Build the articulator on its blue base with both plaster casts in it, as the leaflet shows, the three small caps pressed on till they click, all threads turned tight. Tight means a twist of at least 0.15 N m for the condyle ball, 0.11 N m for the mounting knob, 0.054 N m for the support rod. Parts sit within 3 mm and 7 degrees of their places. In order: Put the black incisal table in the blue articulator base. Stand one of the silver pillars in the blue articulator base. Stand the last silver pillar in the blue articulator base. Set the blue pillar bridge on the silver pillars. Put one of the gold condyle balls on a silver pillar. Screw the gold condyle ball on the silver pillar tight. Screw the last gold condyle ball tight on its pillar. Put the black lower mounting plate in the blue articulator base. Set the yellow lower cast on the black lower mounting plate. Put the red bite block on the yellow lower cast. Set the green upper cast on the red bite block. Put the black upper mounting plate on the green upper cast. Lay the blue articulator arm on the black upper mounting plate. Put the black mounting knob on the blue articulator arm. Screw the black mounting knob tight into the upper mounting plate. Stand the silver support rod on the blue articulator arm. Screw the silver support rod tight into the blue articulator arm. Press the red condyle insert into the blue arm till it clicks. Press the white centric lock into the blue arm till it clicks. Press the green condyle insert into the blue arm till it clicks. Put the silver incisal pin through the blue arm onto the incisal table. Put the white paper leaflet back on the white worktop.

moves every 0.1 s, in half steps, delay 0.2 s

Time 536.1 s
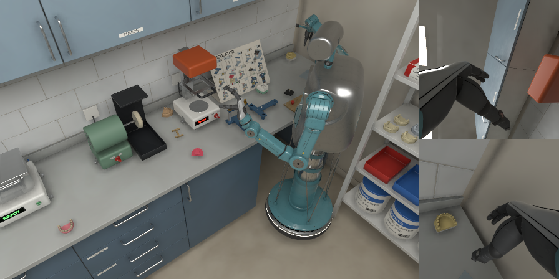C544 R657785791492600504553501585078t515500624i524593625m506594625e688765712 L508746581410478537475597499096t515512623i521394624m504394625e603810533

R459548547506530506500
R460546546504530505500e445476534
R459546543505528503500
R465544537505526503500
R475546532504524505500
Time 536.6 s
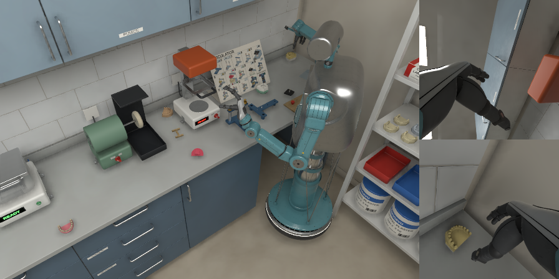C544 R646798803490599511574500567078t515500624i524593625m506594625e674757721 L508747581410478537475597499096t515512623i521394624m504394625e603810533

R481546526504522505500
R485546517503516502500
R490540508504508500500
R496522502503504499500
hold
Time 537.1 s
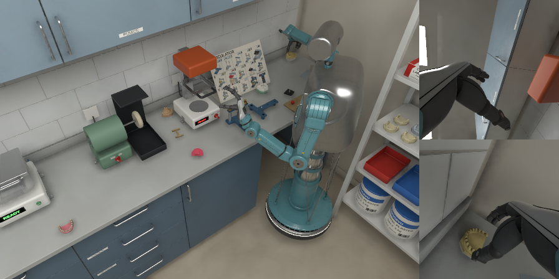C544 R641810809490598516585500553078t515500624i524593625m506594625e660760724 L508747581410478537475597499096t515512623i521394624m504394625e603810533

hold
hold
R498514499
R499528497
R499540497
R501544498
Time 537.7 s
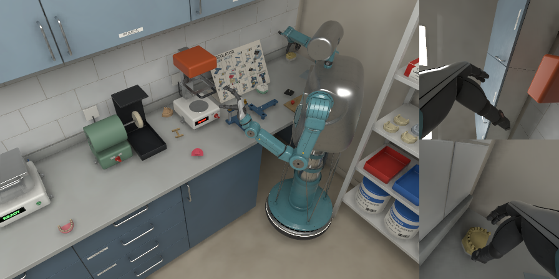C544 R641813809490598516585500552078t515500624i524593625m506594625e658761723 L508746581410477537475597499096t515512623i521394624m504394625e603810533

R500540500
R498530499
R498516499502500501500
R500506500
hold
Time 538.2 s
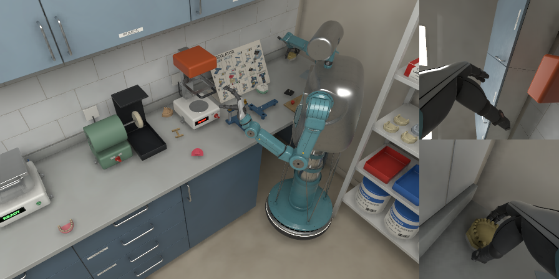C544 R641822809490598516585500552078t515500624i524593625m506594625e656765722 L508746581410478537475597499096t515512623i521394624m504394625e603810533

hold
Rt500505500i500497500m500497500
Rt500510500i500491500m500491500
Rt500512500i500487500m500487500
Ri500497500m500497500
Rt501517499i499494500m500495499
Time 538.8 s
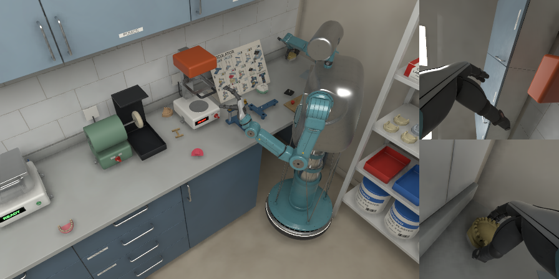C544 R641823809490598517585500552066t515507624i524588625m506588625e655765722 L508746581410477537475597499096t515512623i521394624m504394625e603810533

Rt502528497i499489500m500490499
R500496500t502529496i499487499m500487498
R500478500t502531495i499483499m500484498
R503460499500496500500t502530495
R503454495498484499500
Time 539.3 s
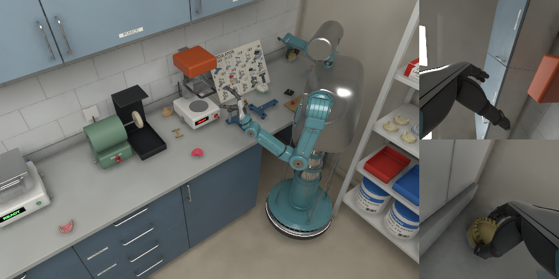C544 R641821809490598517585500552062t515510624i524587625m507587625e656764722 L508746581410478538475597499096t515512623i521394624m504394625e603810533

R500458488498472499500i499484499
R494464480498464499500e572468498
R488470471497464498500e569466491
R484474466497464498500
R484476466497464501500
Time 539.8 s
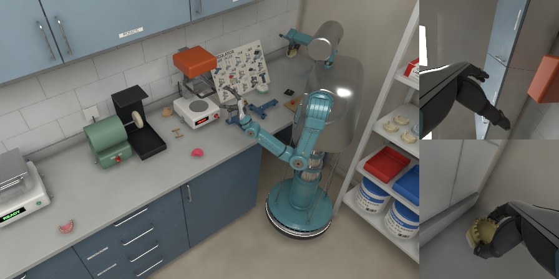C544 R640811805488598512570499572062t515509624i524586625m507586625e672757722 L508746581410477538475597499096t515512623i521394624m504394625e603810532

R486478465498466499500
R488478466497466498500
R487478468497464498500
R487478468499464497500
R486478465499466497500
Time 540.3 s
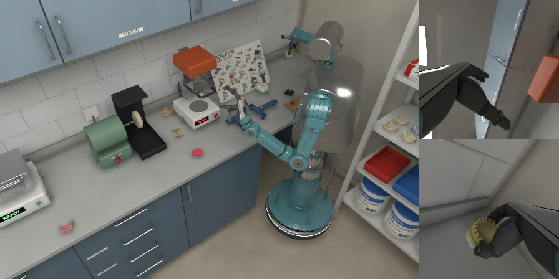C544 R636805795486599506542500591062t515509624i524586625m507586625e683760717 L508746581410477538475597499096t515512623i521394624m504394625e603810532

R486478465498466499500
R485478467498466499500e524502484
R485478467499466497500
R486478465499466497500
R486478465499464497500
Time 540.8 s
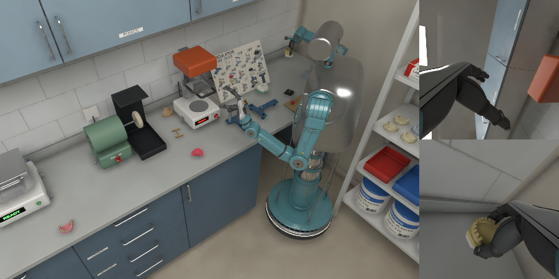C544 R632799786488599502511500599062t515509624i524586625m507586625e690762712 L508746581410477538475597499096t515512623i521394624m504394625e603810533

R486478465499464497500
R484478466499466497500
R484478466499466497500
R486478465499466497500
R486478465501466498500t503531495
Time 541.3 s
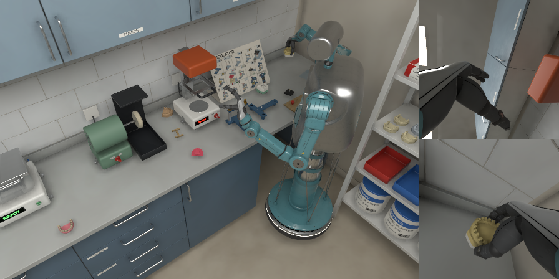C544 R628794776491600498478500597062t515509624i524586625m507586625e694763709 L508746581410477537475597499096t515512623i521394624m504394625e603810533

R485478467501464498500e511494493
R484478466499464497500
R485478464499466497500
R486478465501466498500
R486478465501466498500
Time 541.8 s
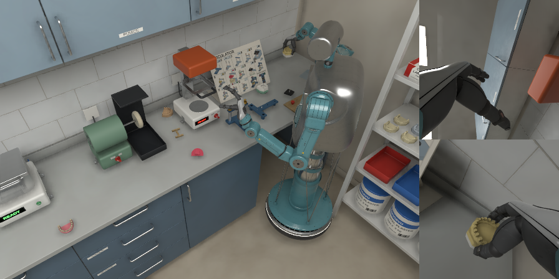C544 R625788766494600497447500585062t515509625i524586625m507586625e696763707 L508746581410477537475597499096t515512623i521394624m504394625e603809533

R486478465501466498500
R485478464501464498500
R484478466501464498500
R484478466501466498500
R486478465501466498500
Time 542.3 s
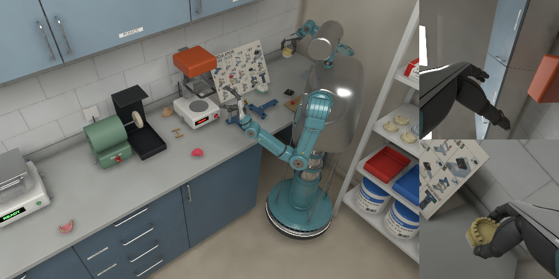C544 R621782757497600497422500563062t515509625i524586625m507586625e697762707 L508746581410477537475597499096t515512623i521394624m504394625e603809533

R486478465501466498500
R485478464501464498500e496488510
R485478464503464499500e497488508
R486478465503466499500
R486478465500466500500
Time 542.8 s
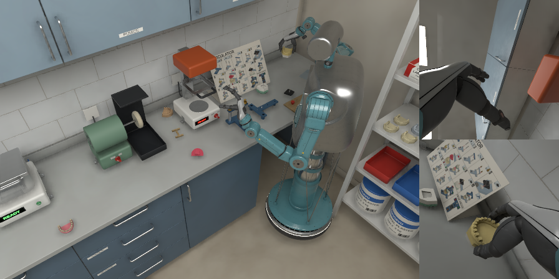C544 R617777747499600499406500534062t515509625i524586625m507586625e696760709 L508746581410478537475597499096t515512623i521394624m504394625e603810533

R486478465500466500500
R487480468503468499500
R491486480503480499500
R495494492500492500500
hold
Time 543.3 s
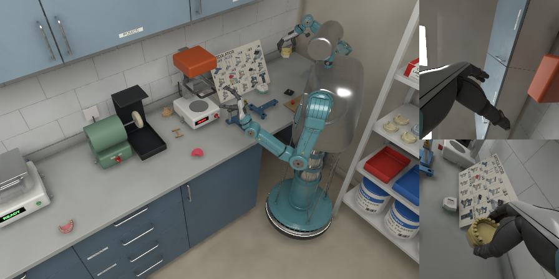C544 R614772739500600501400500507062t516509625i524586625m507586625e693758711 L508746581410477537475597499096t515512623i521394624m504394625e603809533

hold
B500501501
B500505507
B499512518
B498521530
B497530542
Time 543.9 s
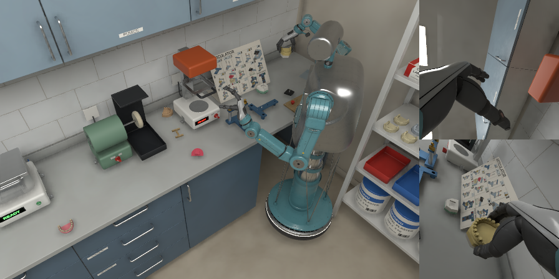C544 R611772738500600500400500505062t515509625i524586625m507586625e689758710 L508746578409477536475597499096t515512623i521394624m504394625e604809529

B495537552
B494542560
B494546567
B493549571
B493551573
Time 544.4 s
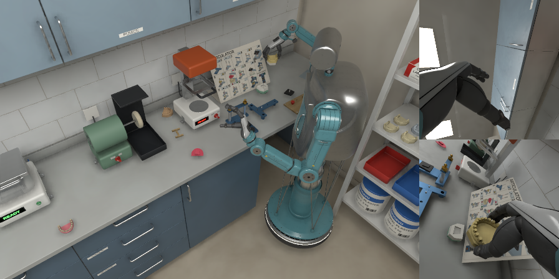C544 R581772709500600500401500485062t516509625i524586625m507586625e660758696 L510746532404478518476597494096t515512623i521394624m504394625e615809501

B493551573
B493549571
B493545566
B494540560
B496535551
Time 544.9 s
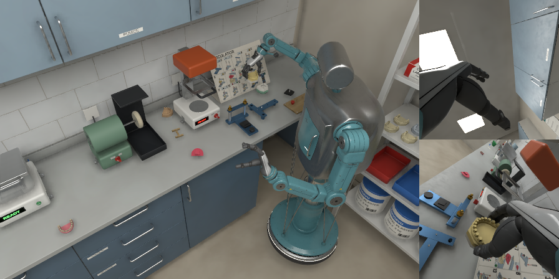C544 R547771658500600500409500458062t516509625i524586625m507586625e627758669 L529747469403478491479597488096t515512623i521394624m504394625e638809469

B497528541
B498520529
B499512517
hold
hold
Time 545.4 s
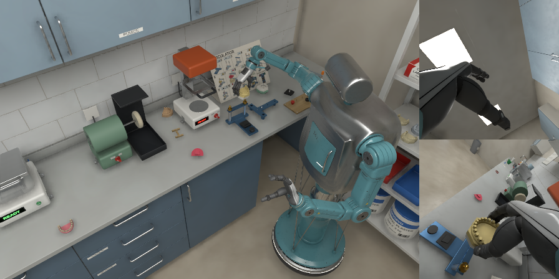C544 R535771626500600501417500444062t516509625i524586625m507586625e614758652 L548747436406478475481597484096t515512623i521394624m504394625e653809455

R503522499497500498500 B500500500
R506546494493500496500
R509566489490502494500
R511578490488502493500
R513586491488502493500
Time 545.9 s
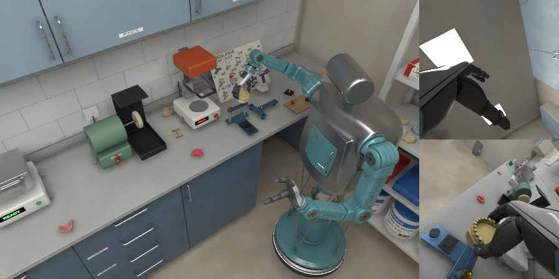C544 R536778624502600497417500444062t516509625i524586625m507586625e617761651 L549746435406477474481597484096t515512623i521394624m504394625e653809455

R514586490488502493500
R512578489488502493500e521520489
R509570489490502494500e517514492
R509556494
R505538496497500498500
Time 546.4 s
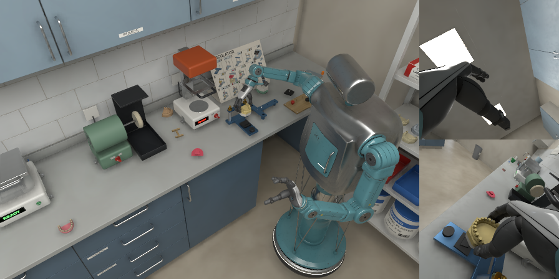C544 R539801621509599486416500445062t516509625i524586625m507586625e623768648 L549746435406478474481597484096t515512623i521394624m504394625e653809455

R502518497
hold
hold
hold
hold
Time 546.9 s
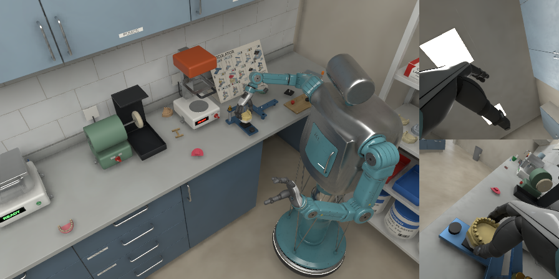C544 R540808620511598484416500445062t516509625i524586625m507586625e624769647 L549746435406477474481597484096t515512623i521394624m504394625e653809455

R500510500500498500500
R499522502
R499524502499498502500
R500520500
R500512500500498500500
hold
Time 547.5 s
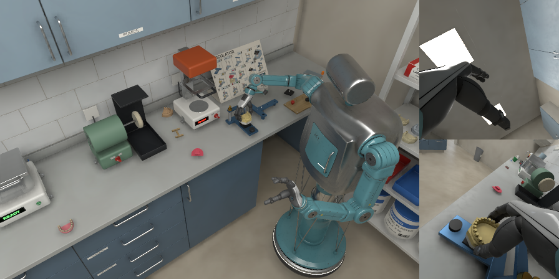C544 R540813620511598483417500444062t516509625i524586625m507586625e624771646 L549746435406478474481597484096t515512623i521394624m504394625e653809455

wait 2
R500500500
R498504499
R498506499
R500506500
R502508501
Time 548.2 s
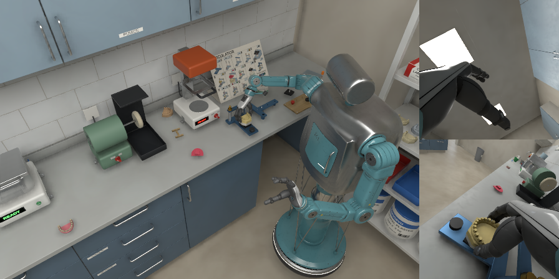C544 R540814620511598484417500444062t516509625i524586625m507586625e624771646 L549746435406477474481597484096t515512623i521394624m504394625e653809455

R500508500
R500504500500496500500
R500500500500492500500
R498500499500492500500
hold
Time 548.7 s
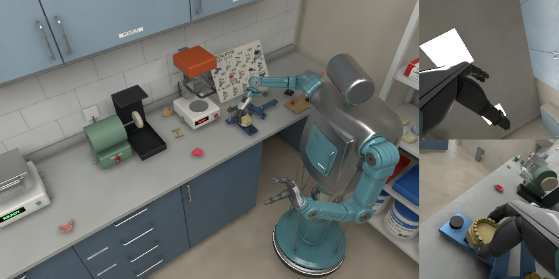C544 R540816620511598484419500442062t516509625i524586625m507586625e623771646 L549746435406477474481597484096t515512623i521394624m504394625e653809455

hold
R500502500t501524497i499488499m499489498
Rt500508500i500496500m500496500
Rt500499500i500501500m500501500
Rt500499500i500501500m500501500
Rt500499500i500502500m500502500
Rt500498500i500502500m500502500
Rt500494500i500505500m500506500
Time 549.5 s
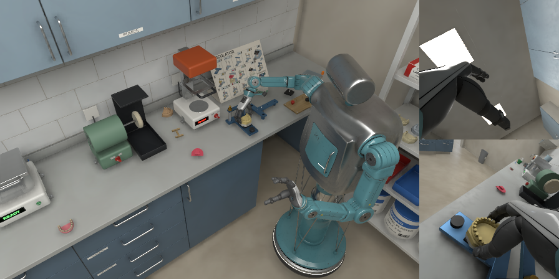C544 R540816620511598484420500440067t516506625i524588625m507588625e623771646 L549746435406477474481597484096t515512623i521394624m504394625e653809455

Rt499493500i500506500m500507500
Ri500504500m500504500
Rt499498500
R500496500
R500478500
R500454500t500501500i499500500
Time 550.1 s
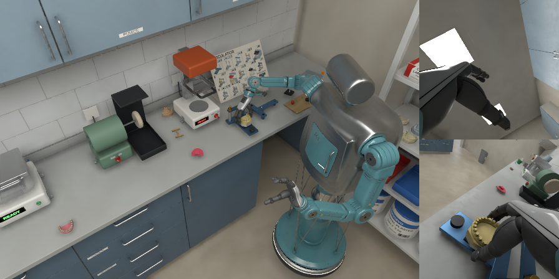C544 R540816620511598484420500440080t515499625i524594625m507594625e623771646 L549746435406477474481597484096t515512623i521394624m504394625e653809455

R498428503503500502500
R495410508507500504500
R493400512510498506500
R489398510512498507500e479464518
R489404491512498507500
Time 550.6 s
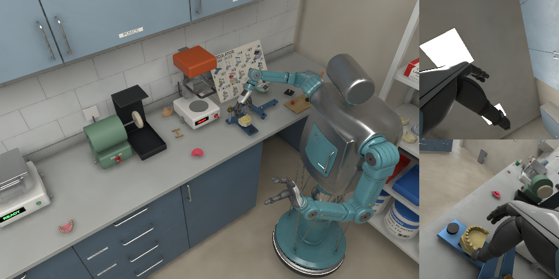C544 R539798621509599488420500440079t515500625i523594625m507594625e621766649 L549746435406477474481597484096t515512623i521394624m504394625e653809455

R490418468512498507500
R494452446512498507500
R496484439507500507500
R499498460504500505500
R500500486
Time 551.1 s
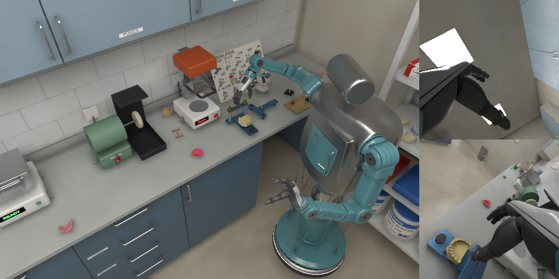C544 R536779614501600499421501439079t515500625i523594625m507594625e614760651 L549746435406477474481597484096t515512623i521394624m504394625e653809455

hold
hold
hold
B503502498
B507505495
B513509492
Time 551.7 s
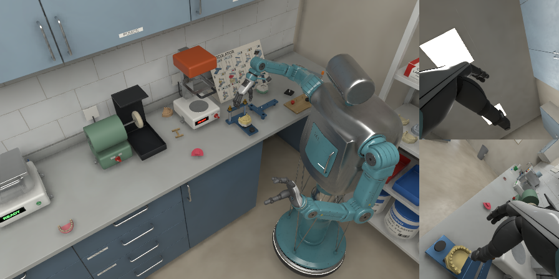C544 R536779611500600500421500439079t515500625i523594625m507594625e614760651 L548746435406477474481597484096t515512623i521394624m504394625e653809455

R499500497 B518513489
B523516486
B528519483
B533522480
B537525477
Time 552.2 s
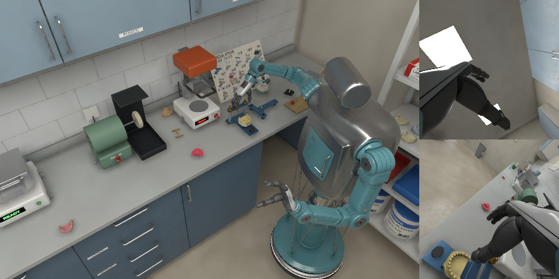C544 R533779606500600500419500442079t515500625i523594625m507594625e612760642 L538746430405477478480597485096t515512623i521394624m504394625e641809444

B541527474
B545529472
B548532471
B550534469
B553535467
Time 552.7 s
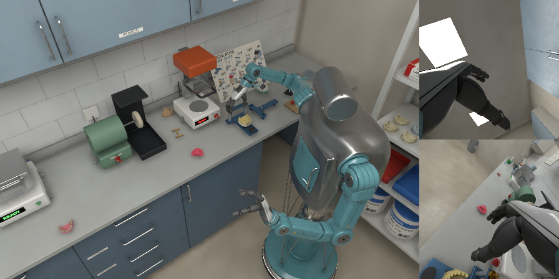C544 R524779596500600500413500450079t515500625i523594625m507594625e606760623 L512746420403477488479597487096t515512623i521394624m504394625e615809423

B556536466
B557537465
B558538464
B559538464
B559538464
